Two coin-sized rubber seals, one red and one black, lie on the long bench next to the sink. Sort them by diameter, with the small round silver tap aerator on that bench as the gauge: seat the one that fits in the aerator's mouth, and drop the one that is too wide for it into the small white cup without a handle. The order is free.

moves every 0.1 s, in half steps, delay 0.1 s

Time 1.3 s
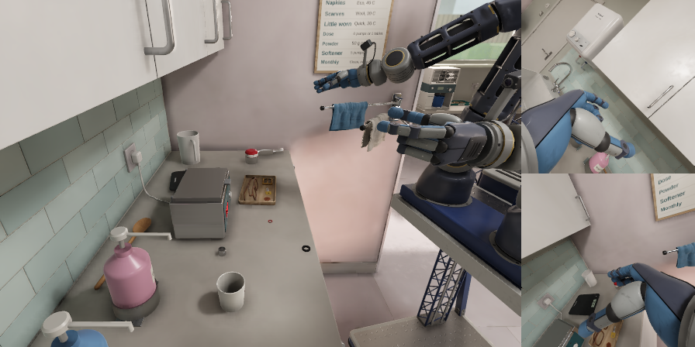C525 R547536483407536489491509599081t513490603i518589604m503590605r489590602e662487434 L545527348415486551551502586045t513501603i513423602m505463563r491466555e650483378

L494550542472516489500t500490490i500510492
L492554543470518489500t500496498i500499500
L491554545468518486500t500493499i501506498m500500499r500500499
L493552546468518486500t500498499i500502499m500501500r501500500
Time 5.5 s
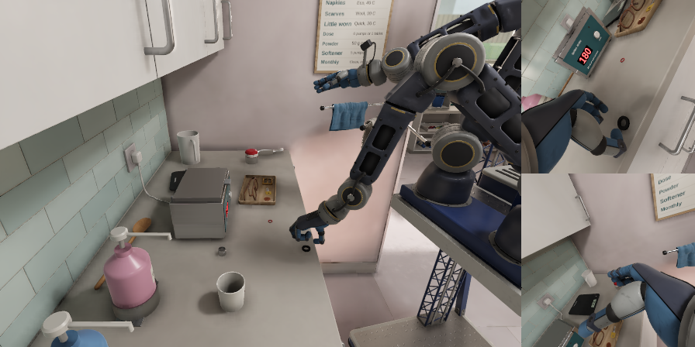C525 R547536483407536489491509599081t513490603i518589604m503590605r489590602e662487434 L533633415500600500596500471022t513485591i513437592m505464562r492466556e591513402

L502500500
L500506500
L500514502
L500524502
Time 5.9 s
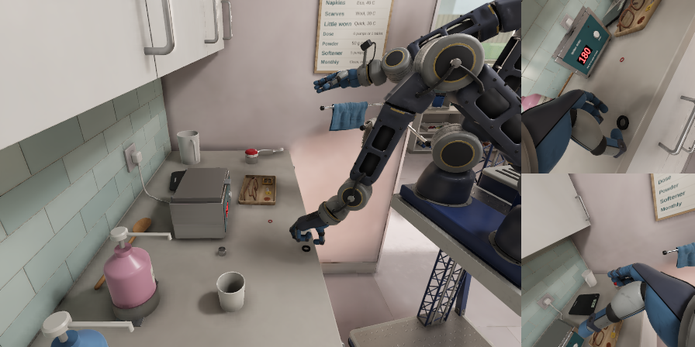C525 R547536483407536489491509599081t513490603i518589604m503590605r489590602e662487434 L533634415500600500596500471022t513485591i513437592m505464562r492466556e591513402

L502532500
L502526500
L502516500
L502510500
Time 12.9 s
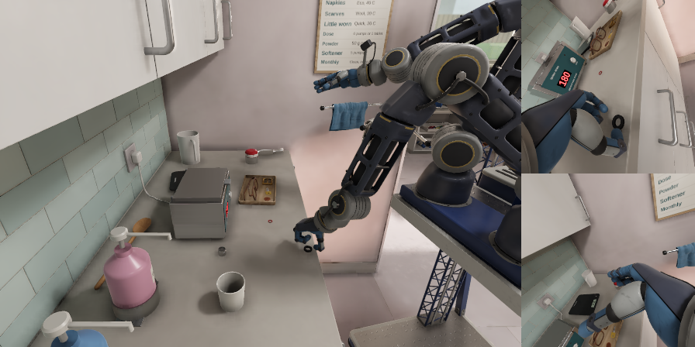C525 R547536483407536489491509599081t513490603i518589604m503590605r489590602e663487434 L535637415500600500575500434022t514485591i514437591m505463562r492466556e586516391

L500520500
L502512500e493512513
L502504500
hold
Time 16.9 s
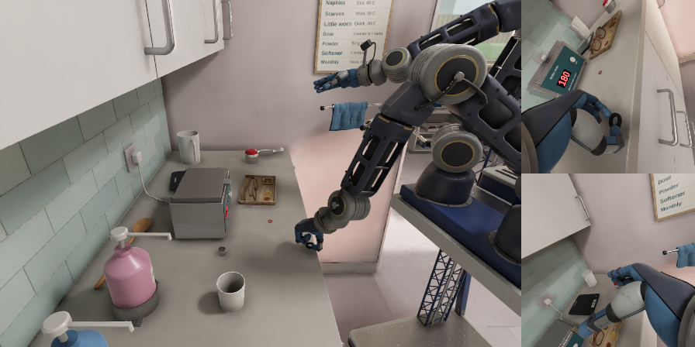C525 R547536483407536489491509599081t513490603i518589604m503590605r489590602e663487434 L534637415500600500575500434011t514480591i515449592m505463556r492465550e586516392

L478470478502496509500
L468460470501492513500
L459450457504486519500
L449446447504484526500
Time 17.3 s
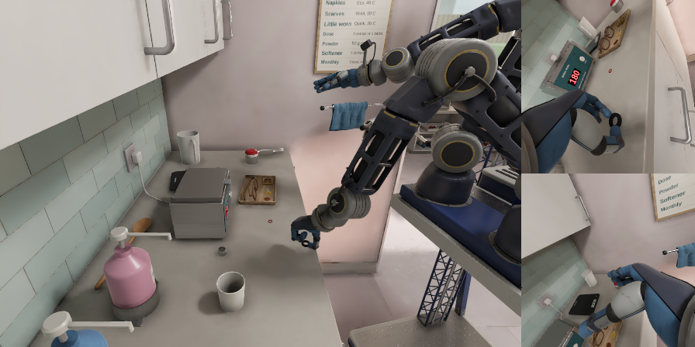C525 R547536483407536489491509599081t513490603i518589604m503590605r489590602e663487434 L530631410495600501577504436011t514480591i515449592m505463556r492465550e588514389

L444452443503482530500
L438458440505482530500
L437468438506482528500
L435476435506480528500e479522495
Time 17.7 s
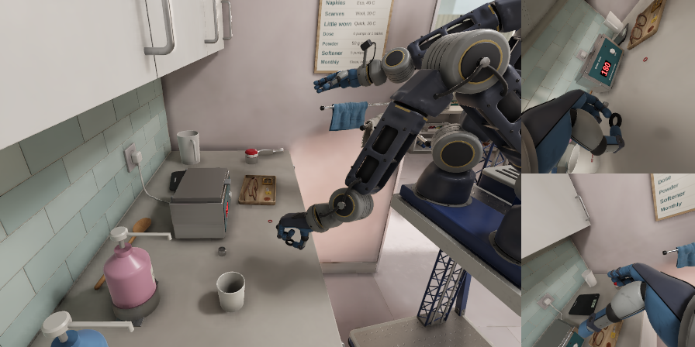C525 R547536483407536489491509599081t513490603i518589604m503590605r489590602e662487434 L516621399475597502582523447011t514480591i515449592m505463556r492465550e589512387

L433484435503482530500e472532497
L433490435503482530500
L433496435506482528500
L435500437506482528500
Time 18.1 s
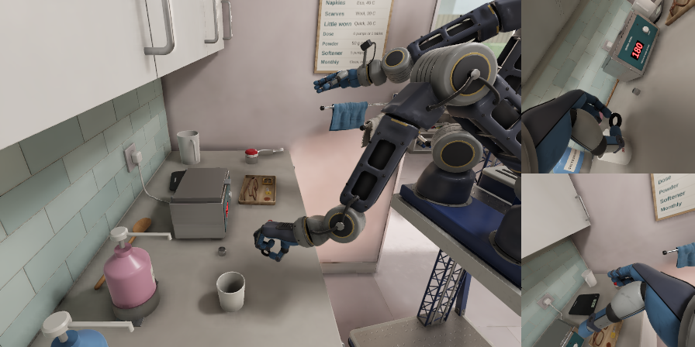C525 R547537483407536489491509599081t513490603i518589604m503590605r489590602e662487434 L501617384455589501581542459011t514480591i515449592m505463556r492465550e584518385

L443502445504484526500
L453502454503486521500
L469500468503490515500
L482500481500494508500
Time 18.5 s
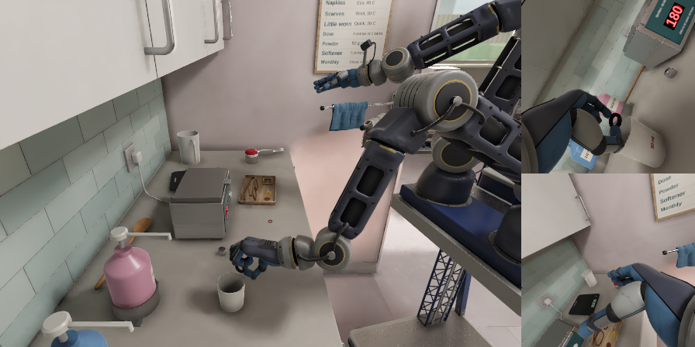C525 R547536483407536489491509599081t513490603i518589604m503590605r489590602e663487434 L487617372439579497576558471011t514480591i515449592m505463556r492465550e577528381

L492498492
L499498498500498502500
hold
L504498501
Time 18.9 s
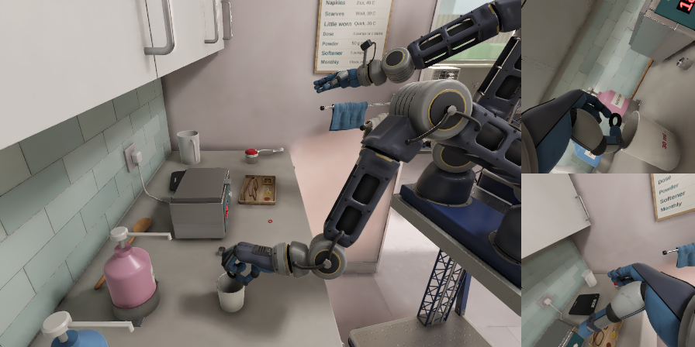C525 R547536483407536489491509599081t513490603i518589604m503590605r489590602e663487434 L484617369436577496575561473011t514480591i515449592m505463556r492465550e575530380

Lt500499499i501503498m500500501
L502498500i500501500m500500501
Lt500501500i500499500m500500499
Lt499504500i499497500m500500499
Lt499506500i499495499
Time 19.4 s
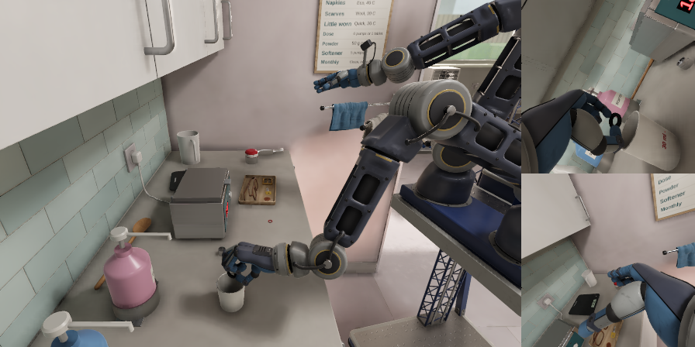C525 R547536483407536489491509599081t513490603i518589604m503590605r489590602e663487434 L484617369436577495575561473011t514480591i515449593m505463557r492465550e575530380

Lt500502500i499492500m500500503r500501502
Lt501498500i499494500m500500504r500501503
Li500496500m500500505r500501504
Lt501497499r500500503
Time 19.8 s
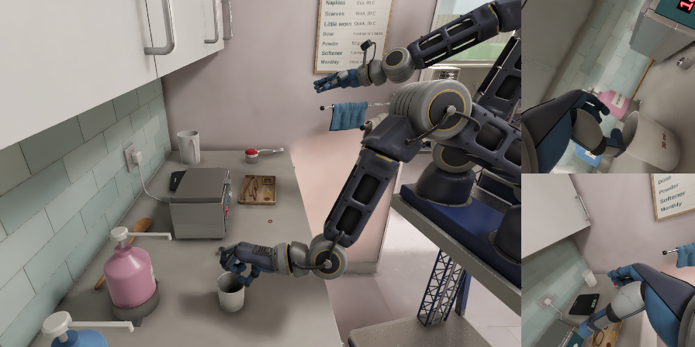C525 R547536483407536489491509599081t513490603i518589604m503590605r489590602e663487434 L484617369436577496575561473018t513483591i514442592m505463558r492466552e575530380

Lm500500502r500500502
L503498503
L506496510500500498500m500500501r500500501
L507496520501502496500
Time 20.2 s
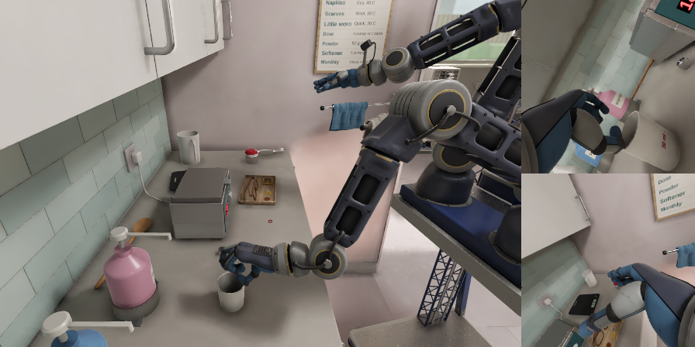C525 R547536483407536489491509599081t513490603i518589604m503590605r489590602e663487434 L484617369436577495575561473016t514481590i514440592m505463562r492466555e575530380

L513494540500502490500
L519494560501500486500
L524490580502500482500
L528490591501500480500e528466554
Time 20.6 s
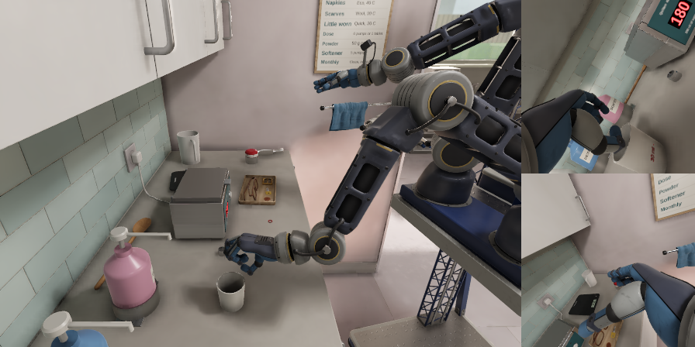C525 R547536483407536489491509599081t513490603i518589604m503590605r489590602e663487434 L487617377441581497578556473016t514480590i514440592m505463562r492466555e578526384

L529488595499502477500e530468556
L528490597501502478500
L529490595501500478500
L530490596501500478500
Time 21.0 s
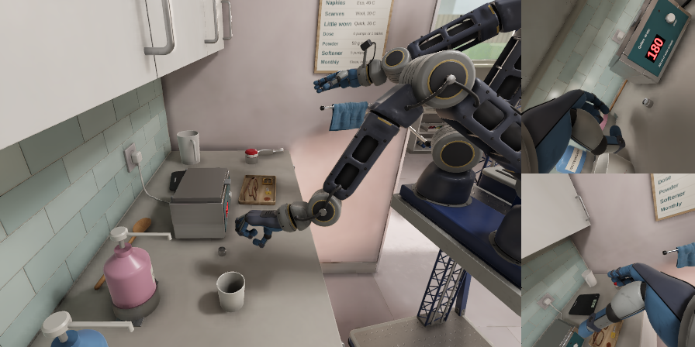C525 R547536483407536489491509599081t513490603i518589604m503590605r489590602e663487434 L493615398455589498586543473016t514480590i514440592m505463562r492466555e584519396

L529488595501502478500
L528490597502502476500
L528494597501502478500
L529498595501502478500
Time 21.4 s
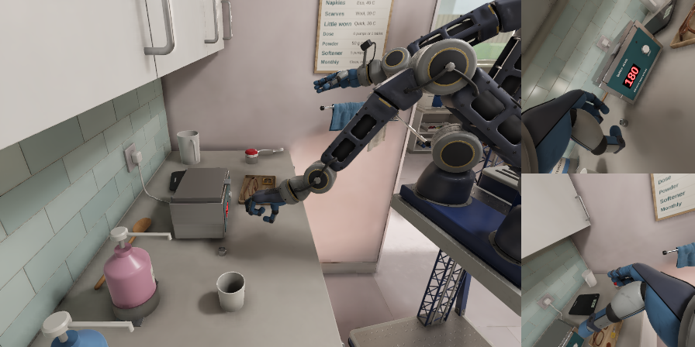C525 R547536483407536489491509599081t513490603i518589604m503590605r489590602e662487434 L500614419471596499592527472016t514480590i514440592m505463562r492466555e590515405

L529506593501500478500
L528518591501500478500
L522542579501502478500
L518560562501502480500
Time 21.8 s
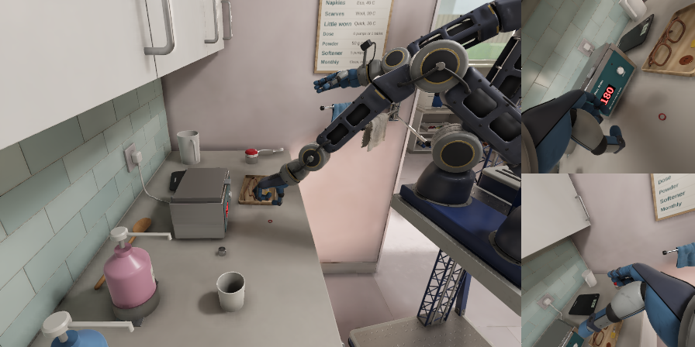C525 R547536483407536489491509599081t513490603i518589604m503590605r489590602e662487434 L506616439488599500595511472016t514480590i514440592m505463562r492466555e593517414

L512568536499500485500
L506564516500500492500
L501546502
L500526498
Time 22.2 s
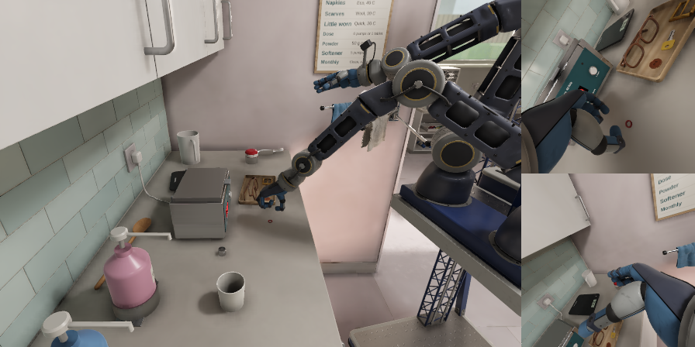C525 R547536483407536489491509599081t513490603i518589604m503590605r489590602e662487434 L509630449500600500596500471016t514480590i514440592m505463562r492466555e588527419

L502512499
hold
hold
L502498500
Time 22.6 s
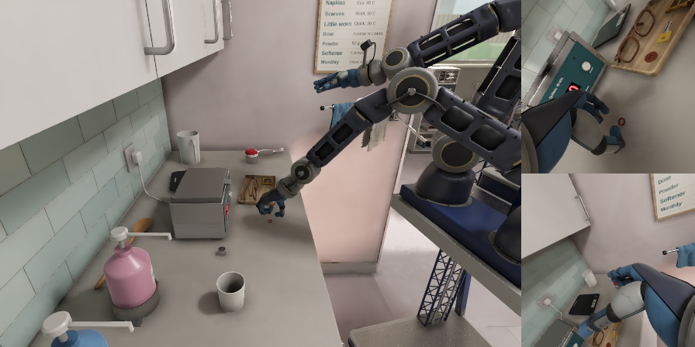C525 R547536483407536489491509599081t513490603i518589604m503590605r489590602e663487434 L509634449500600500596500471016t514480590i514440592m505463562r492466555e587529420

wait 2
L500510500
L498520500
L498526500
L498526501
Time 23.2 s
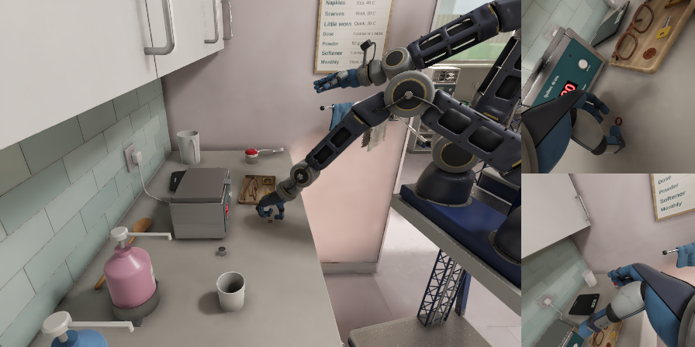C525 R547536483407536489491509599081t513490603i518589604m503590605r489590602e662487434 L508637448500600500596500471016t514480590i514440592m505463562r492466555e586531420

L500520500
L502510500
L502504500
hold
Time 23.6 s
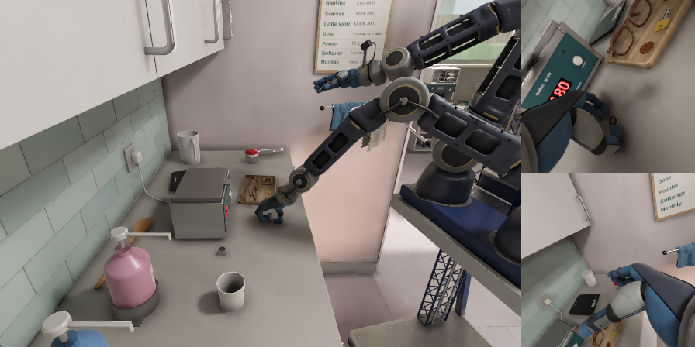C525 R547536483407536489491509599081t513490603i518589604m503590605r489590602e662487434 L508641449500600500596500471016t514480590i514441591m505463562r492466555e584534421

hold
L504502499t500496500i500504500
hold
Lt500496500
Lt500497500i500504501
Li500504501
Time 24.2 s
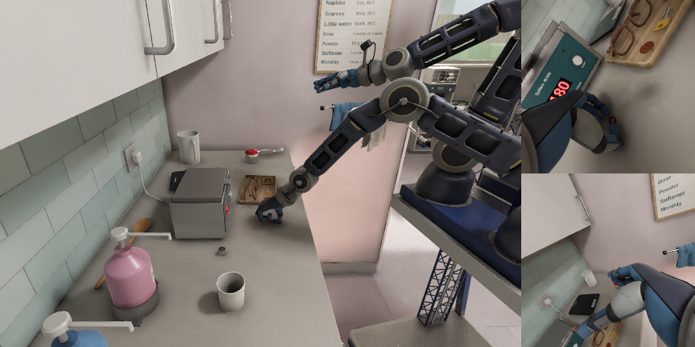C525 R547536483407536489491509599081t513490603i518589604m503590605r489590602e662487434 L508641449500600500596500471011t514477590i514444591m505463562r492466555e584534421

Lt500498500i500504501
Lt500498500i500504500
Lt500497500i500504500
Li500504500
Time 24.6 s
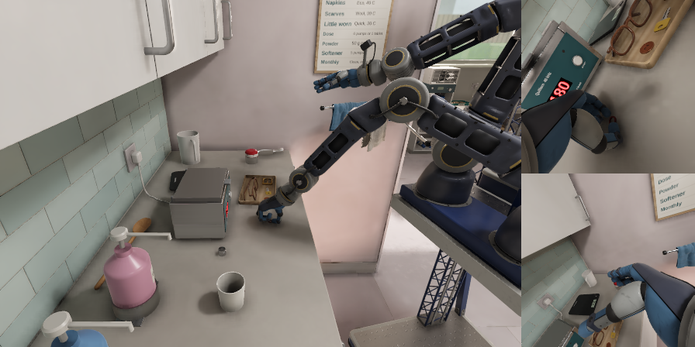C525 R547536483407536489491509599081t513490603i518589604m503590605r489590602e662487434 L508641449500600500596500471006t514474590i515448591m505463562r492466555e584534421

Lt500497500i500504501
Lt500501500i500501500
Lt501499499i501502499m500500499r500500498
Lt501498498i501503498m500500497
Lt501496499i501504499r500500497
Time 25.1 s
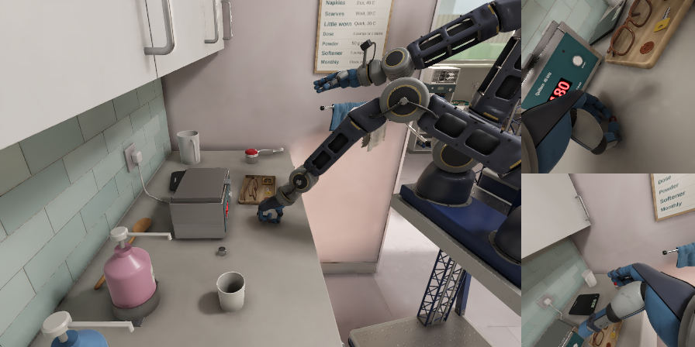C525 R547537483407536489491509599081t513490603i518589604m503590605r489590602e662487434 L508641449500600500596500471004t514474590i515451591m505464562r492466555e584534421

Lt500496499m500500497
Lm500500497r500500498
Li500503499r500500498
Lm500500497r500500498
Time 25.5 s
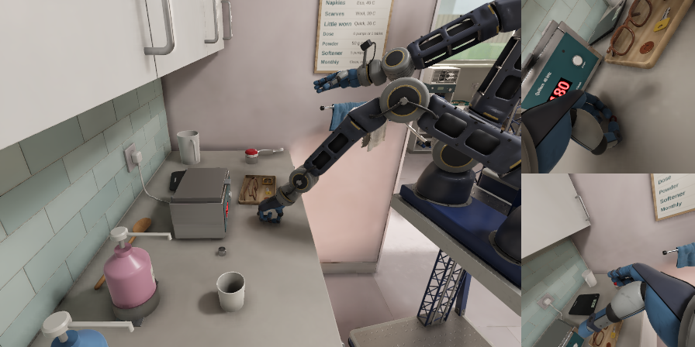C525 R547536483407536489491509599081t513490603i518589604m503590605r489590602e662487434 L508641449500600500596500471004t515474590i516451591m505463558r492466552e584534421

hold
Lm500500498r500499498
L502498499
L502492499
L502486499
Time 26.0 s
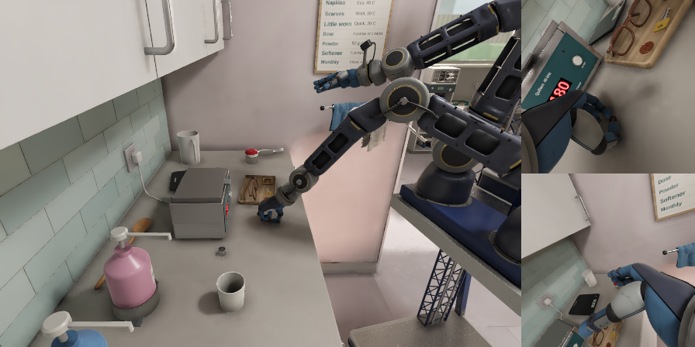C525 R547537483407536489491509599081t513490603i518589604m503590605r489590602e662487434 L508641449500600500596500471004t514473590i515452591m505463555r492465549e584534421

L502482499
L495480486t501496498i501504498m500499499r500499499
L485480470
L472480452
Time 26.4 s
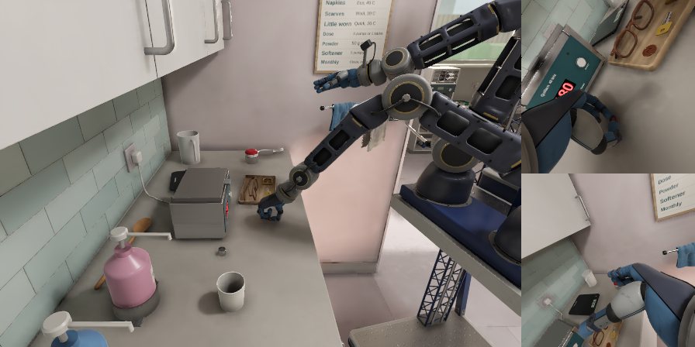C525 R547536483407536489491509599081t513490603i518589604m503590605r489590602e663487434 L507638447500600500596500471003t515473590i515451591m505463555r492465549e584532419

L461478439500498500500
L451478431500496500500
L443482429500496500500
L437488429502496500500
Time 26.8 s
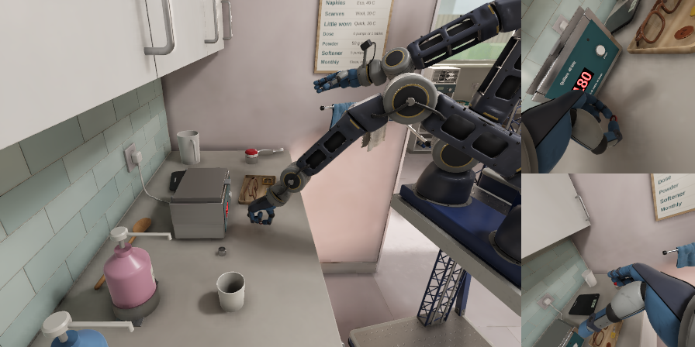C525 R547536483407536489491509599081t513490603i518589604m503590605r489590602e663487434 L499634435500600500596500473003t515473590i516451592m505462554r492464548e580531408

L434494431502494500500
L432496432
L435498437500496500500
L442500443
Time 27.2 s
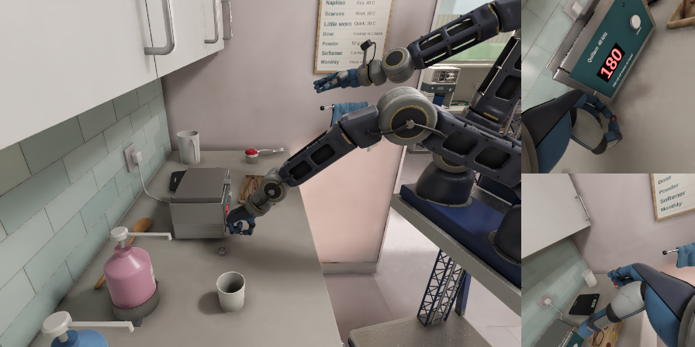C525 R547536483407536489491509599081t513490603i518589604m503590605r489590602e663487434 L484632420500600500597500476003t515473590i516451592m505462554r492464548e573538395

L453502456500498502500
L472506471
L487508487
hold
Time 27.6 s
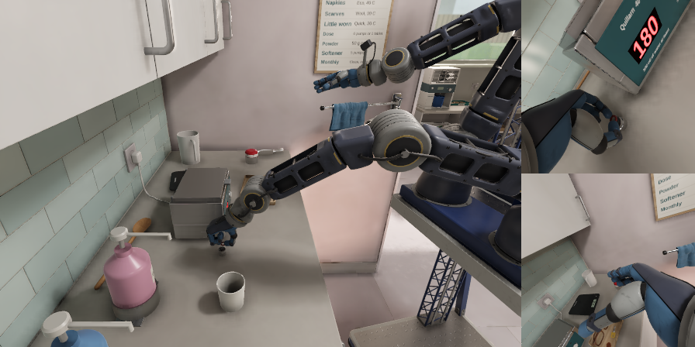C525 R547536483407536489491509599081t513490603i518589604m503590605r489590602e663487434 L473633410500600500597500478003t515473590i516451592m505462554r492464548e568548387

L499500498
hold
hold
hold
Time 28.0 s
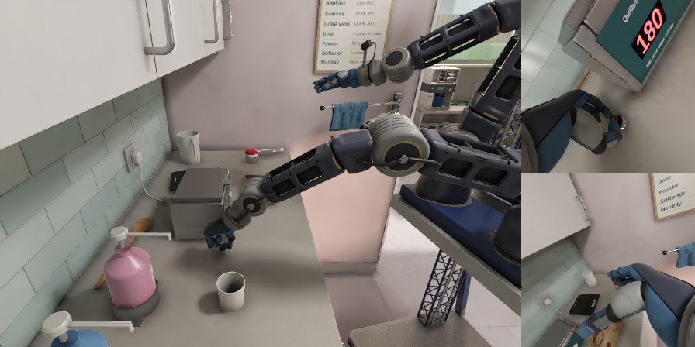C525 R547536483407536489491509599081t513490603i518589604m503590605r489590602e663487434 L472634409500600500597500478003t515473590i516451592m505462554r492464548e568549387

L504500501497500503500t499496499i500505498
L506504501497500505500
L505504503497500505500
L504502501497500503500
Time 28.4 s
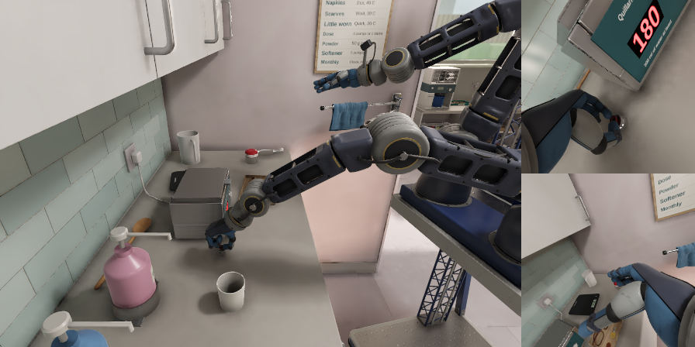C525 R547536483407536489491509599081t513490603i518589604m503590605r489590602e663487434 L473635409497600499597502478003t515473591i515452592m505462554r492464548e568549388

hold
L502498500
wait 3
L502500499
L502502499
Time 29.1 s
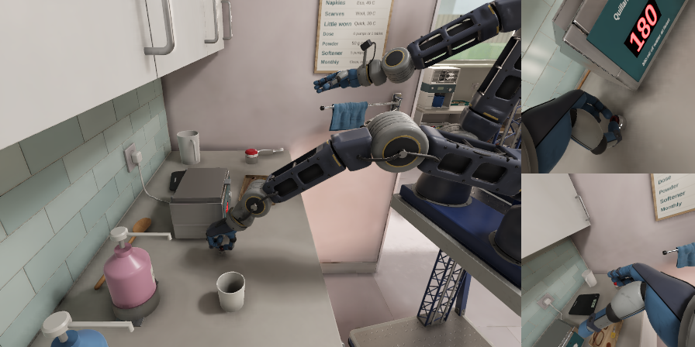C525 R547536483407536489491509599081t513490603i518589604m503590605r489590602e663487434 L473635410496600498597503478003t514473591i515452592m505462554r492464548e568548389

L502502500
L502500500
L502500500
hold
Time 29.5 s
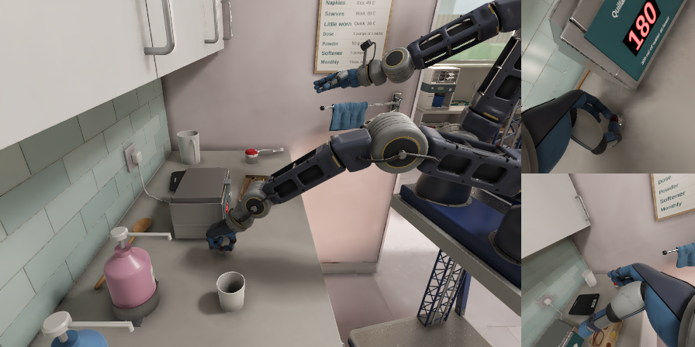C525 R547536483407536489491509599081t513490603i518589604m503590605r489590602e663487434 L473636410496600498597503478003t514473591i515452592m505462554r492464548e568549389

hold
hold
L500498500
hold
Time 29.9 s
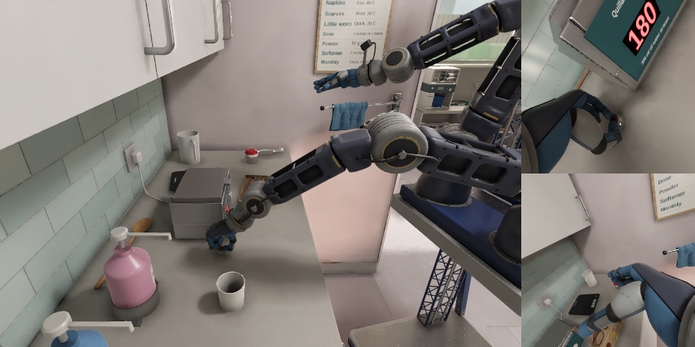C525 R547536483407536489491509599081t513490603i518589604m503590605r489590602e663487434 L473636410496600498597503478003t514473591i515452592m505462554r492464548e568549389

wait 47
Lt500497499i501504497
Lt500499500i500502499
L502498499t500501500i500499500
Lt500503500i500497500
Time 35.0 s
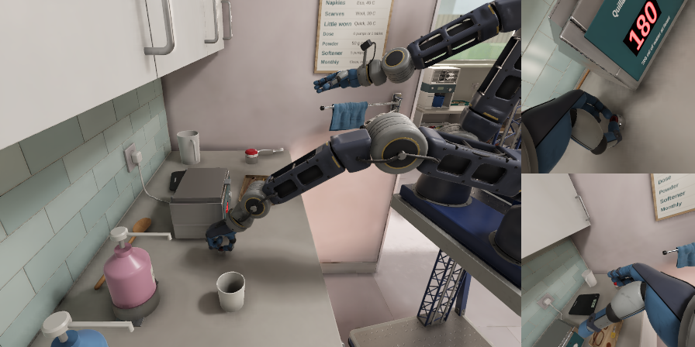C525 R547536483407536489491509599081t513490603i518589604m503590605r489590602e663487434 L473636410496600498597503478003t515473591i515452592m505462554r492464548e568549389

Lt500504500i500496500
Lt500502500i499495500m500501502r500501502
Lm500501505r500501504
Lt500499500m500501506r500501505
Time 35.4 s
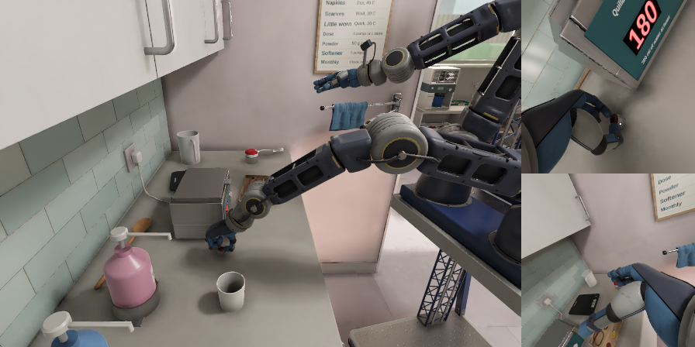C525 R547536483407536489491509599081t513490603i518589604m503590605r489590602e663487434 L473636409496600498597503478008t514476591i515448592m505463554r492464548e568549389

Lm500500505r500501504
L502496500m500500504r500501503
L502494500r500501502
L502492500501500504500
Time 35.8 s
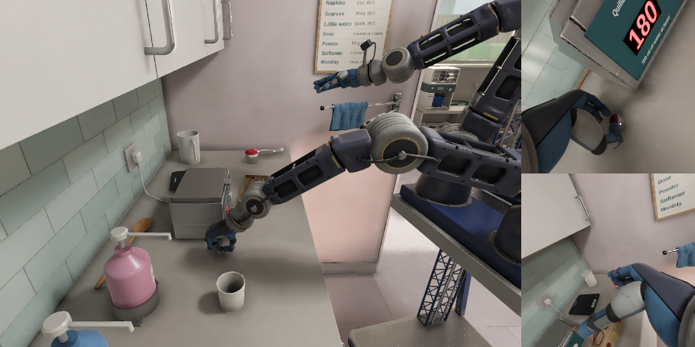C525 R547536483407536489491509599081t513490603i518589604m503590605r489590602e663487434 L473636410496600498597503478008t514475591i515446592m505464561r492466554e568549389

L502492500502500509500r500500501
L509492498505500514500
L517494498508500518500
L519496496507500520500
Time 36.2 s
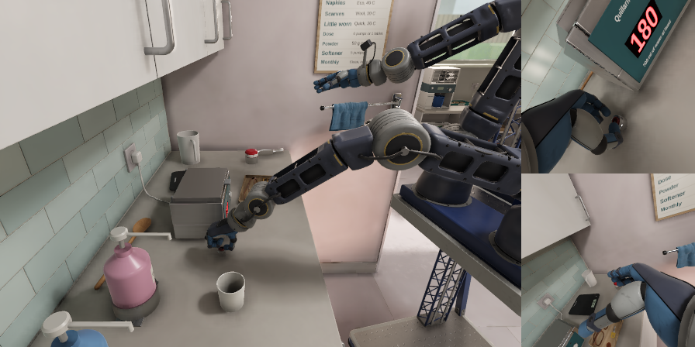C525 R547536483407536489491509599081t513490603i518589604m503590605r489590602e663487434 L473635410491600499597509478008t514475591i515446592m505464562r492466555e569546388

L519500498507500520500
L513500499507500514500
hold
hold
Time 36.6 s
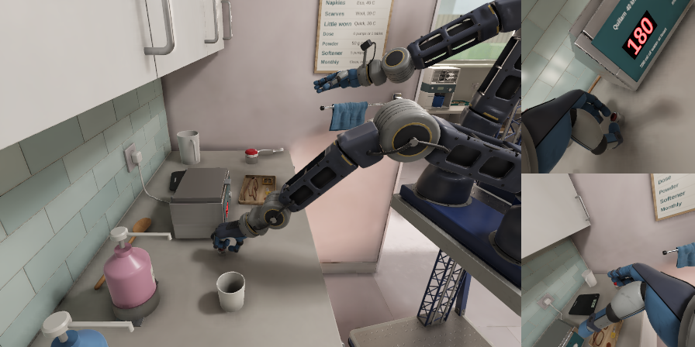C525 R547536483407536489491509599081t513490603i518589604m503590605r489590602e663487434 L476635409477597505595523479008t514475591i515446592m505464562r492466555e570542386

L502498500500500502500
hold
hold
L502502499
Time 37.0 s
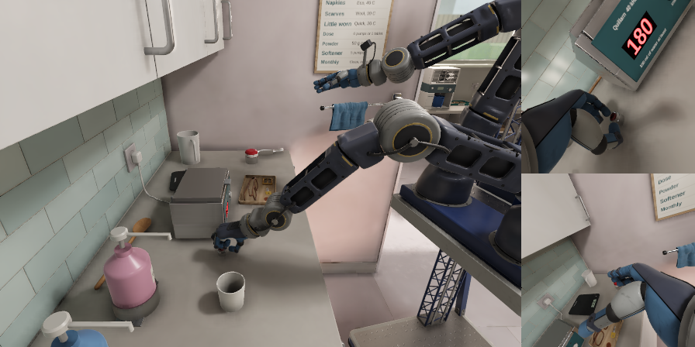C525 R547536483407536489491509599081t513490603i518589604m503590605r489590602e663487434 L476635409476597505595524479008t514475591i515446592m505464562r492466555e570542386

L500504498
L500506500
L502506500
L502506500
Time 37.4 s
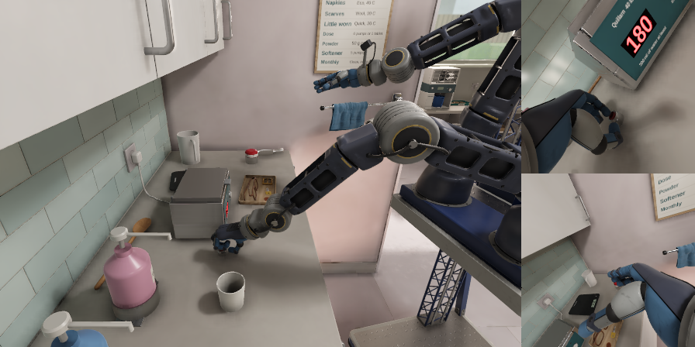C525 R547536483407536489491509599081t513490603i518589604m503590605r489590602e663487434 L476636409476597505595524479008t514475591i515446592m505464562r492466555e570543386

L502504500
L502502500
L502504500
hold
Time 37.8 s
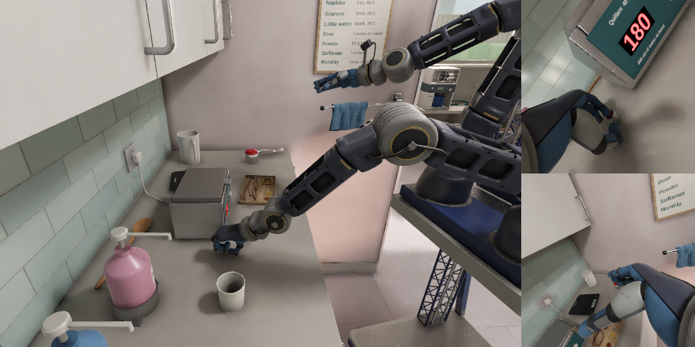C525 R547536483407536489491509599081t513490603i518589604m503590605r489590602e663487434 L476637409476597505595525479008t514475591i515446591m505464562r492466555e570543386

L504502499
hold
Li500500501
hold
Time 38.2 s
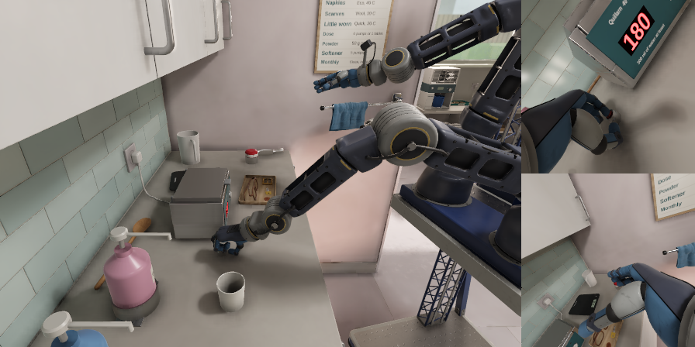C525 R547536483407536489491509599081t513490603i518589604m503590605r489590602e663487434 L476637409476597505595525479008t514475591i515446591m505464562r492466555e570544386

L502498500
L502496500
L502492500
L501488502
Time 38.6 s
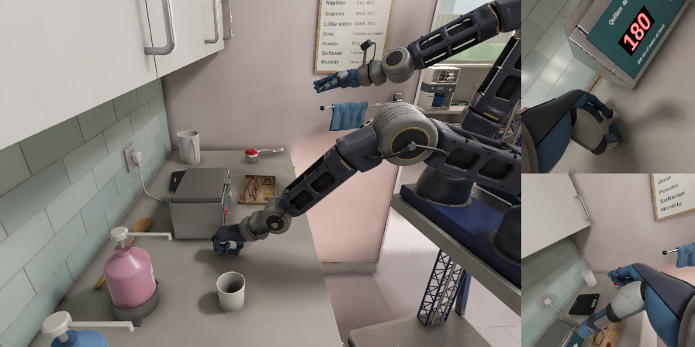C525 R547537483407536489491509599081t513490603i518589604m503590605r489590602e663487434 L476637409476597505595524479008t514475591i515446592m505464562r492466555e570543386

L497486505
L492490508
L490494508
L492496508
